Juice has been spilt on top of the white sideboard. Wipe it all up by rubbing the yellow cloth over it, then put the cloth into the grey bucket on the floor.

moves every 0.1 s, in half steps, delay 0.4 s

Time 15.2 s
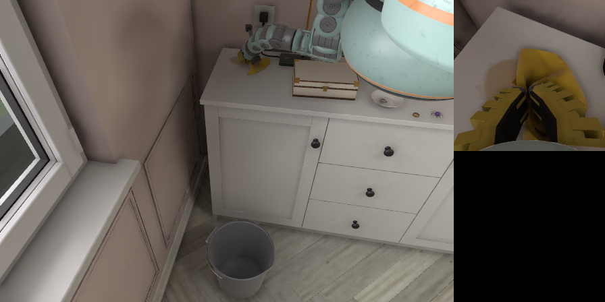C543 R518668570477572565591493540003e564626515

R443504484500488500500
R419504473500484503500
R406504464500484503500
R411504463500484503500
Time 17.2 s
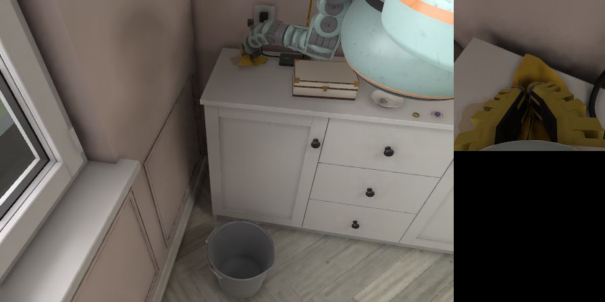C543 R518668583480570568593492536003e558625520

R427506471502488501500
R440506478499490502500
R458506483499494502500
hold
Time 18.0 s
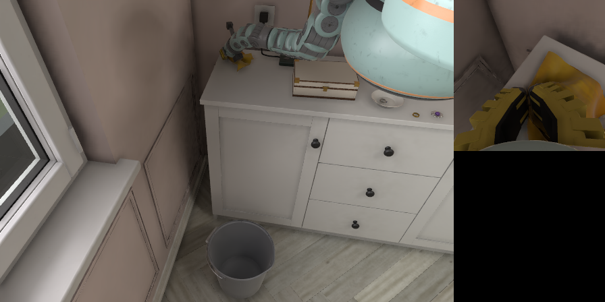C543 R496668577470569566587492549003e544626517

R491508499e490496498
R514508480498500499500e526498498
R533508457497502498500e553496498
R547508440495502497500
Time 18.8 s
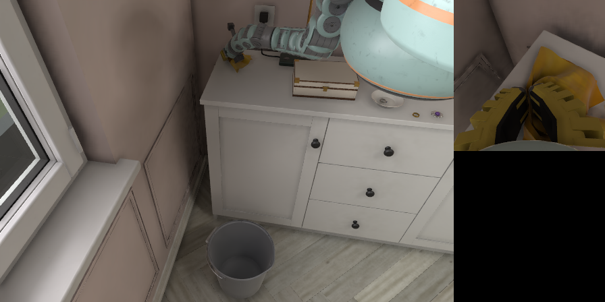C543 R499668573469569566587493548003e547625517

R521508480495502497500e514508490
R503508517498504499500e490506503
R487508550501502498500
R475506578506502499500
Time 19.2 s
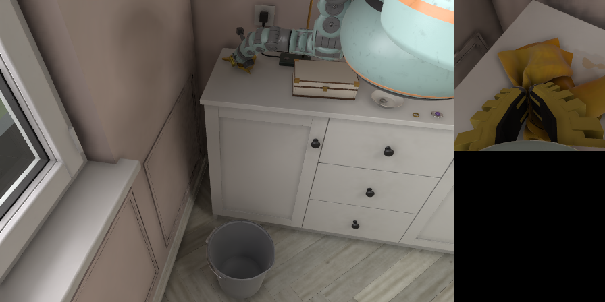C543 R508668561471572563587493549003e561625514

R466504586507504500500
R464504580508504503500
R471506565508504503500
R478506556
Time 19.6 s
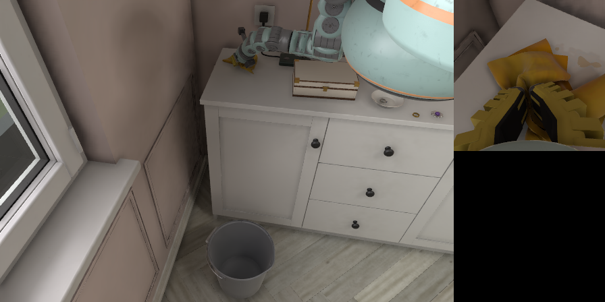C543 R508668565471572563588493548004e561626514

R495506528
R516506494501504498500
R536506466500504497500
R549508447495504497500
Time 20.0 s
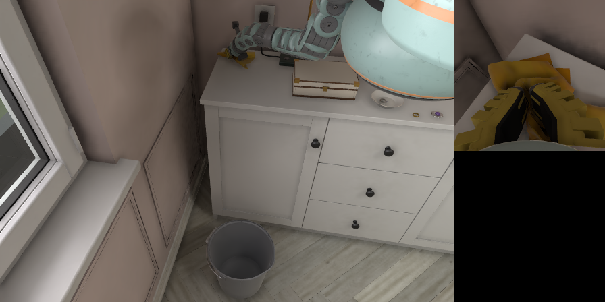C543 R502668580472569566589493545004e548626518

R551508433493502495500
R550510428491502496500
R547510436e556508476
R542508447493502495500e543512474
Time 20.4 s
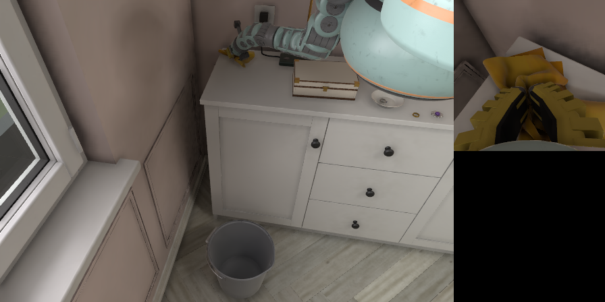C543 R505668578473569567590493544003e550626518

R528508471493502495500e522508486
R508508506497502498500
R493508539
R479506568504502501500
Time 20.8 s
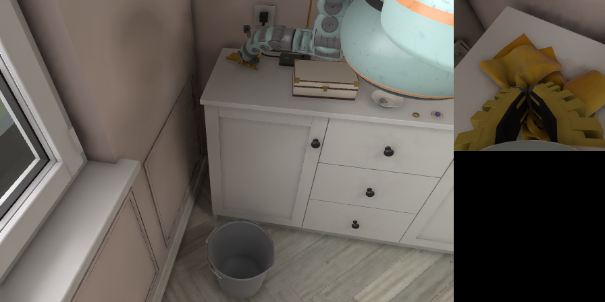C543 R515668566474571565590493543003e564625515

R469506586507504500500
R466506581507502500500
R471506570507502500500
R475506560506502502500
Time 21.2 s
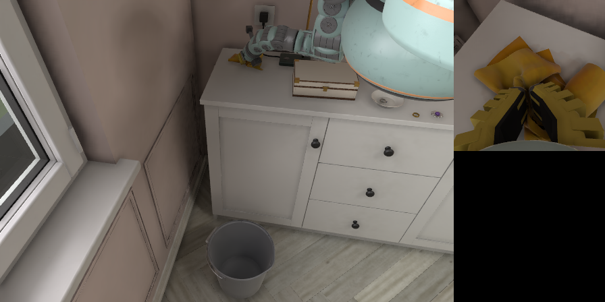C543 R516668568475573564590494542004e565626514

R489506536504504501500
R508506503
R528506473500504497500
R547508450495504497500
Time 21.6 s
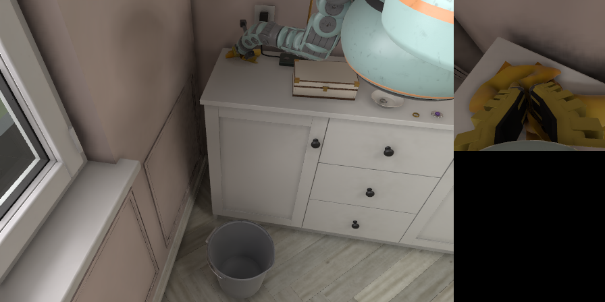C543 R510668584475570567591493541004e553626519

R554508433493504495500
R553510427492502497500
R550510432491502496500e561506472
R543508445492504497500e544512472
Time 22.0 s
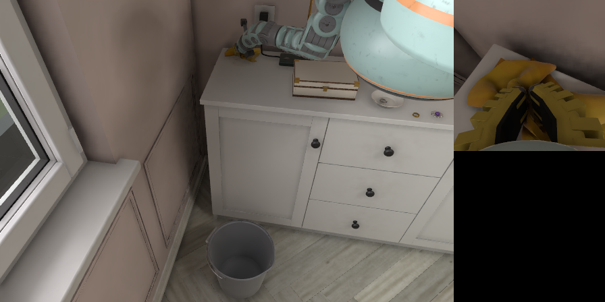C543 R512668583477569568592493539003e552626520

R529508472e522506486
R509508511e491502509
R492508546500502497500
R478506577506502499500
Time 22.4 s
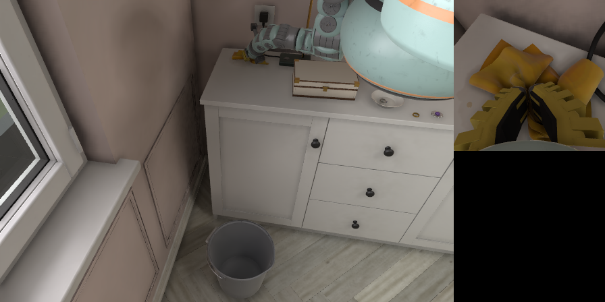C543 R522668571479571567593493537003e567626515

R468506588507502500500
R472506575506502499500
R475500546
R478482507503500500500
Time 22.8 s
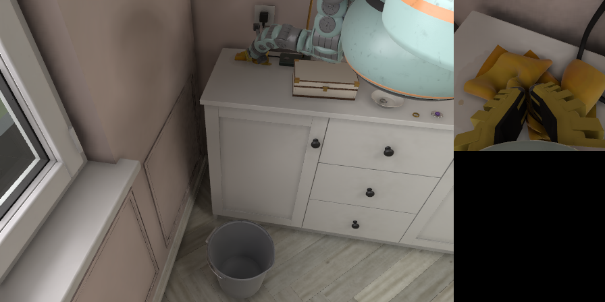C543 R523668574479572567593493536004e568626515

R472462471504496501500
R466444444503494500500e515486486
R462440429501492498500
R458436424500492500500
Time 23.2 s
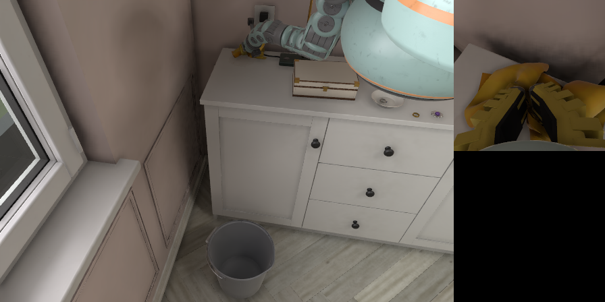C543 R518668586480570568593492535004e557626520

R456440420500492500500
R455444417500492500500
R452448415498492499500
R450452411500490497500
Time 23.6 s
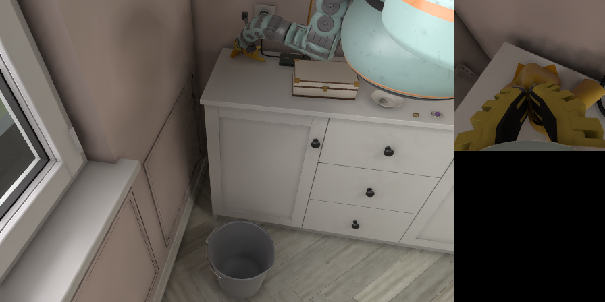C543 R511657574477569569592492539003e558623518

R450454411500490497500e462470488
R449458408498490499500e456466489
R451462412498492499500
R459470423500492497500
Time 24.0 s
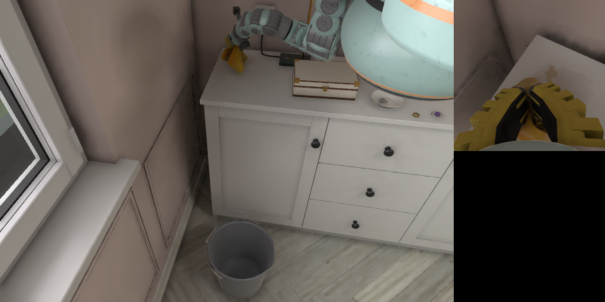C543 R502646557473569567589491545003e556619515

R466474437501492498500e460476487
R477482460e473478493
R488490479
R495496489
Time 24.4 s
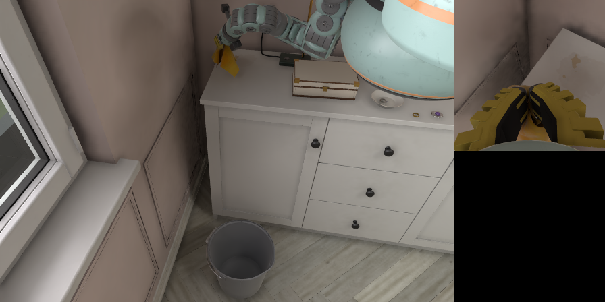C543 R492637539470570565586491550003e547614512

hold
R498500499
hold
hold
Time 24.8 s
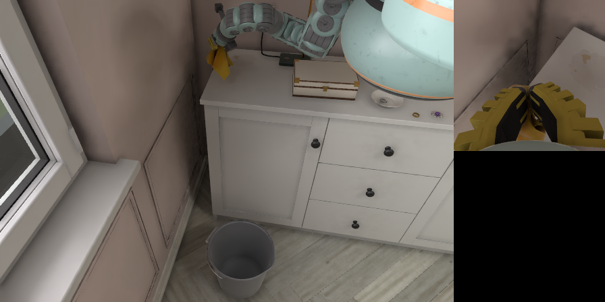C543 R488634532468569565584490553003e541610510

hold
hold
hold
hold
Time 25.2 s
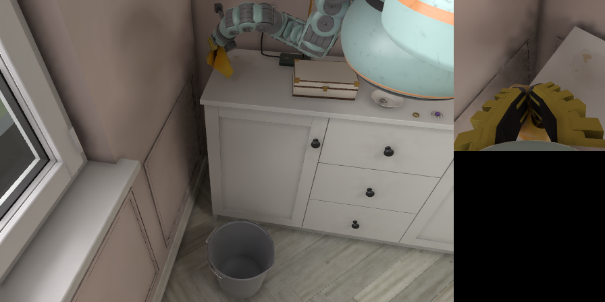C543 R488634531468569565584490553003e541610510

hold
hold
hold
hold
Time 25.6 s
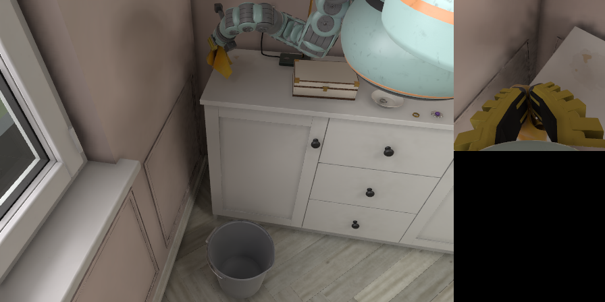C543 R488634531468569565584490553003e541610510

hold
hold
hold
hold
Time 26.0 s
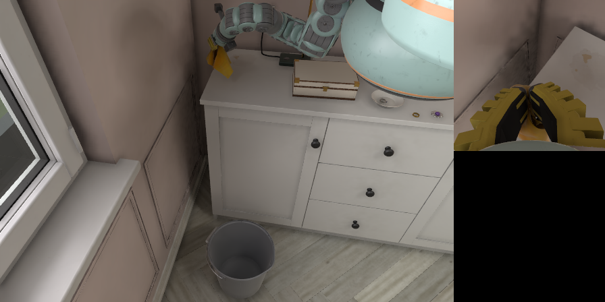C543 R488634531468569565584490553003e541610510

hold
hold
hold
hold
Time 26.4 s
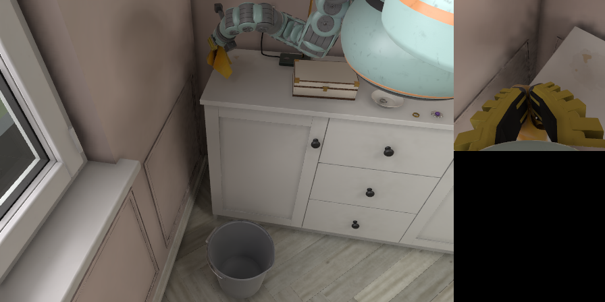C543 R488634531468569565584490553003e541610510

hold
hold
hold
hold
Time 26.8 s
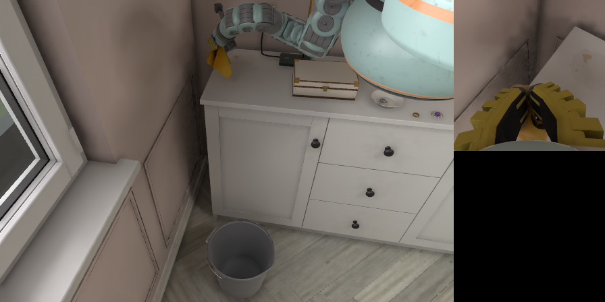C543 R488634531468569565584490553003e541610510

hold
hold
hold
hold
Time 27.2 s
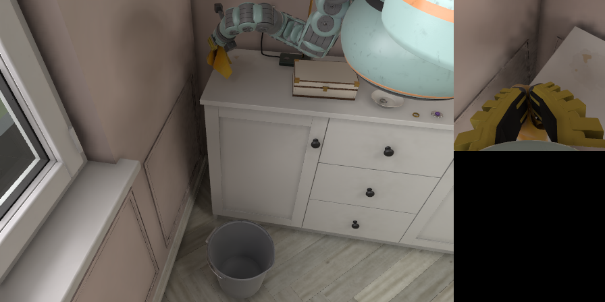C543 R488634531468569565584490553003e541610510

hold
hold
hold
hold
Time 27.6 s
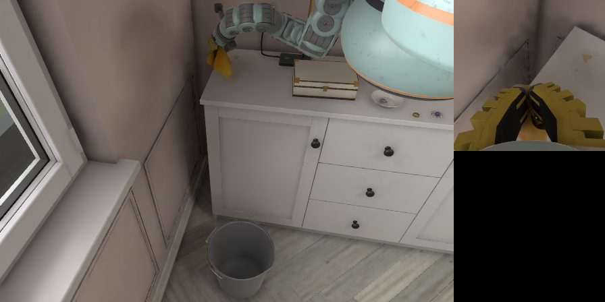C543 R488634531468569565584490553003e541610510

hold
hold
hold
R503510517
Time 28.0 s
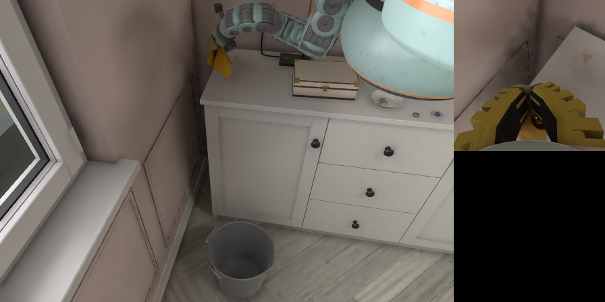C543 R488634531468569565584490553003e541610510

R506522536499502502500
R510534558498506503500e525522513
R513542572499508504500e524532512
R514548578499508504500e524532512
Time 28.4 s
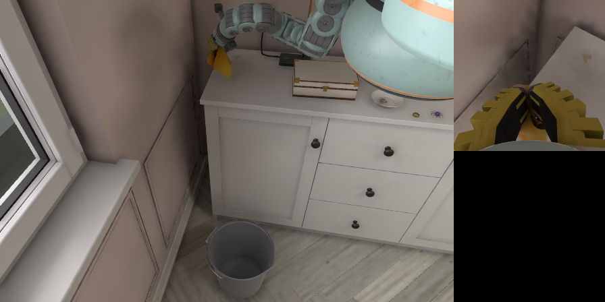C543 R488634531468569564584490553003e541610510

R514548581499506504500e518530513
R514548581501506506500
R516548582501506506500
R514548581499508504500
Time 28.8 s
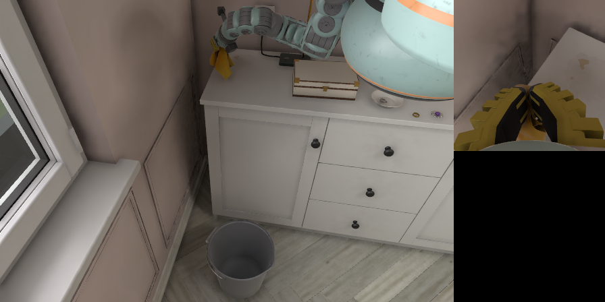C543 R490642544469569565587492549003e545614512

R514548581499508504500
R512546577501506506500
R514544574502506504500
R512538570500506503500
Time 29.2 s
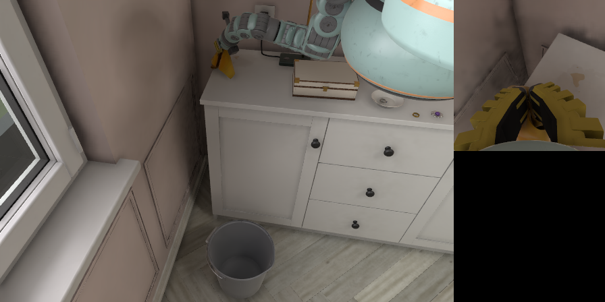C543 R493652561471569566589495545003e547619515

R510534563500504503500
R509528553
R507522542
R505516535
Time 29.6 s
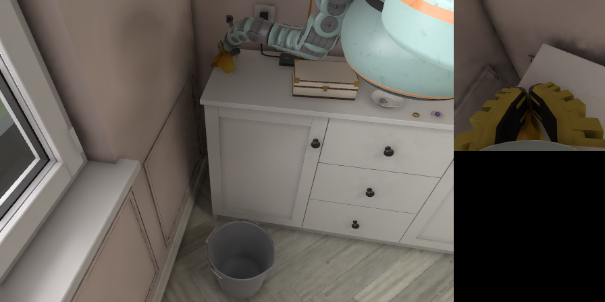C543 R495661577472568567591497540003e544623517

R508516535
R517512517500502500500
R535508495498504499500
R557510478497506498500
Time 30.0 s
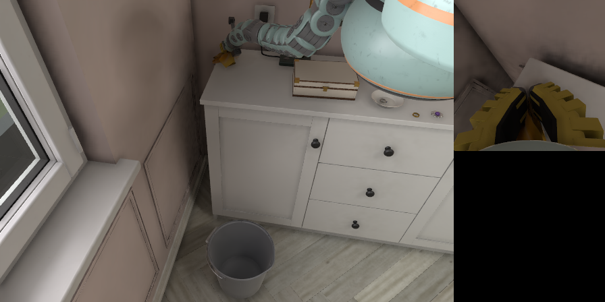C543 R497667587473569567592498539003e536623519

R567508474495508497500
R566508473495508497500
R556508473495508497500
R522510479496502499500
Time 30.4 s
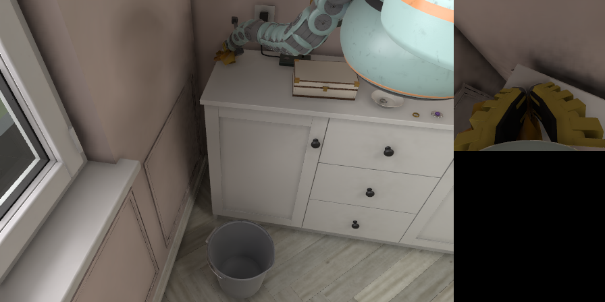C543 R501668590473568568593499538003e536623521

R485510487497496500500
R451508493498492499500
R430508495501490498500
R429508494502490501500
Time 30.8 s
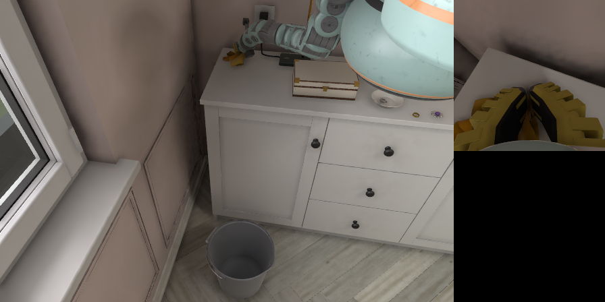C543 R513668585478570568594498533003e552624520

R440508492502490501500
R476508486500496497500
R514508480
R548508477497506498500
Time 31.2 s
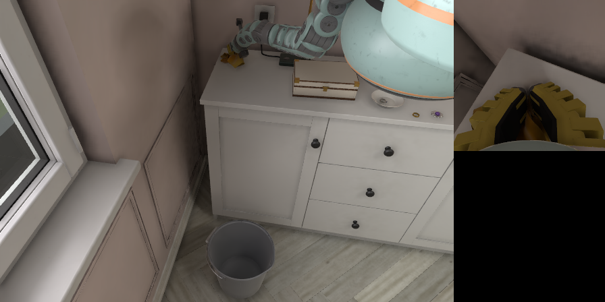C543 R503668585473569567592499538003e546624520

R568508472494508498500
R567508471494508498500e573506500
R556508473495506497500e559508495
R523508482497502498500
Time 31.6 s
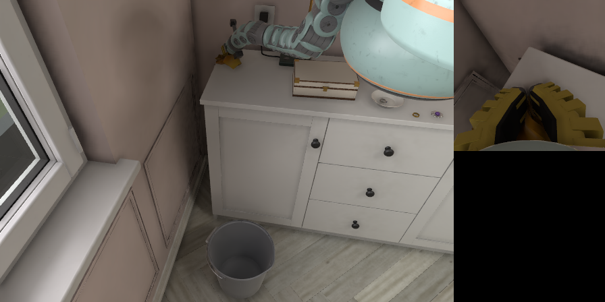C543 R500668583472569567591498541003e541624518

R486508488498498499500
R453508494498492499500
R433508495500488500500
R431508494500490500500
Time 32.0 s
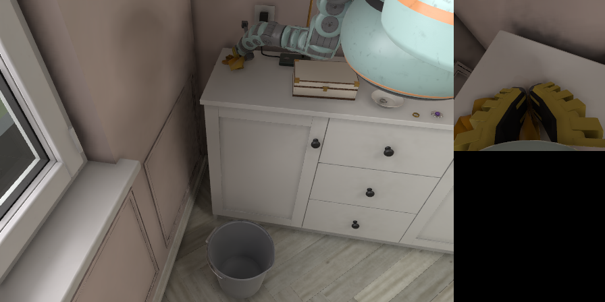C543 R511668577475571566593499536003e556625518

R442508492501492498500
R484508484
R531508473498502499500
R567508467495506497500
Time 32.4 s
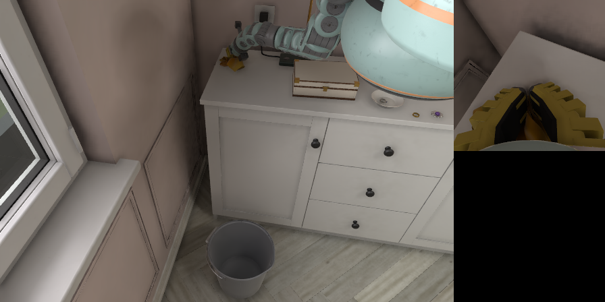C543 R502668578471571565591499541003e550625518

R573508466492508497500
R534508472497504498500e535506492
R480508483498496499500e486512492
R440508488500490500500
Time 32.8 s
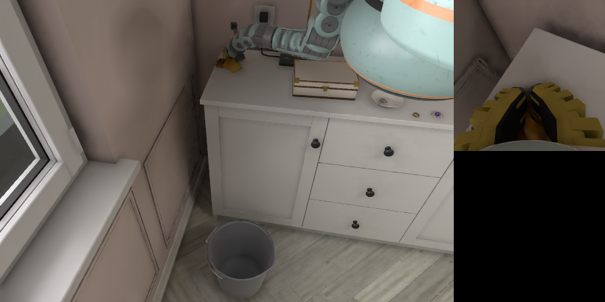C543 R501668574471571565591499542003e548626517

R432506489500488500500
R450490480501492498500
R473468469
R488442458503500500500e506482495
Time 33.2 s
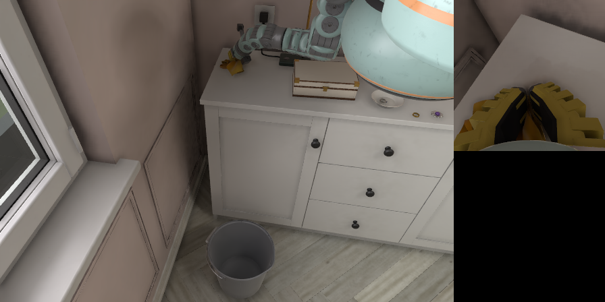C543 R504668570471572563591499542003e556626516

R489422449e509476494
R487418438503500500500
R485420431503500500500
R487426425504500498500
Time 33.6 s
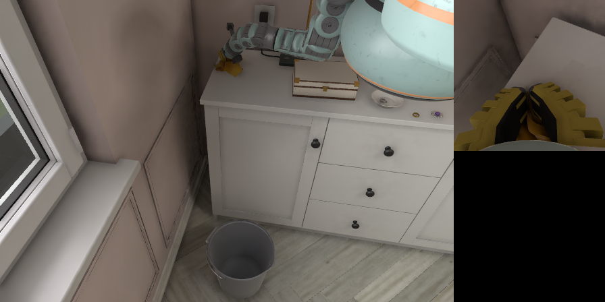C543 R495664565469571563589498546003e549625515

R487432420504502498500e478464487
R488442423503502500500e475460490
R488450430503502500500e472466488
R491464447e474476489
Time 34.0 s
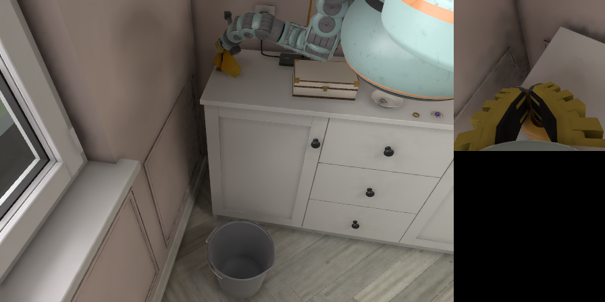C543 R493647552469570564589497546003e550620514

R492474463e481482492
R498488482
R499494492
R500500497
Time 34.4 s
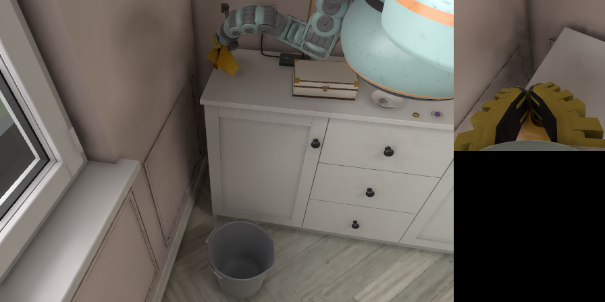C543 R491636537469568567589496546003e545613511

hold
hold
hold
hold
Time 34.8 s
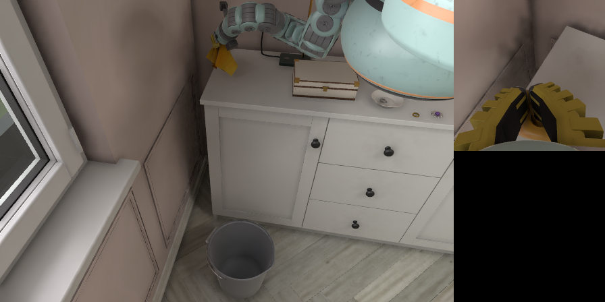C543 R490633533469568567589495545003e543611510

hold
hold
hold
hold
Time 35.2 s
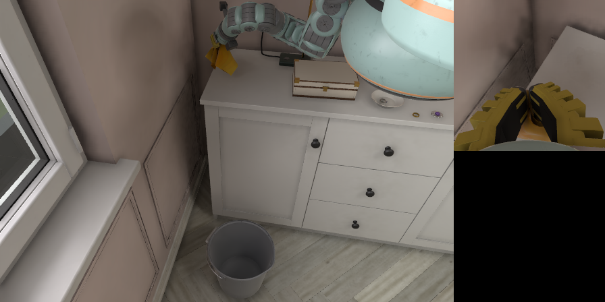C543 R490633533470568567589495545003e543610510

hold
hold
hold
hold
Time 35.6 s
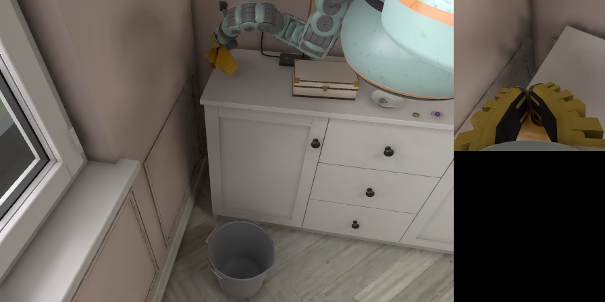C543 R490633533470568567589495545003e543610510

hold
hold
hold
hold
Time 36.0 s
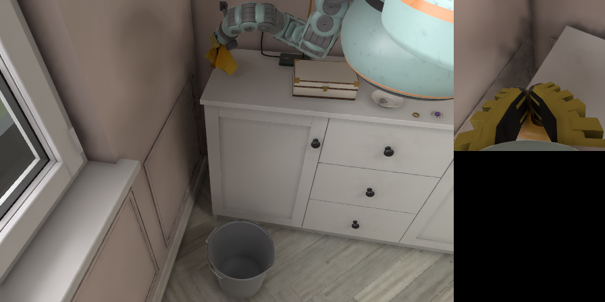C543 R490633533470568567589495545003e543610510

hold
hold
hold
hold
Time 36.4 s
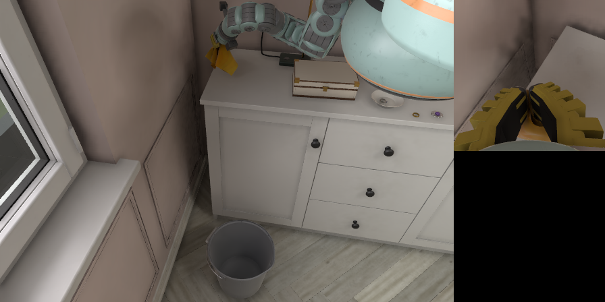C543 R490633533470568567589495545003e543610510

hold
hold
hold
hold
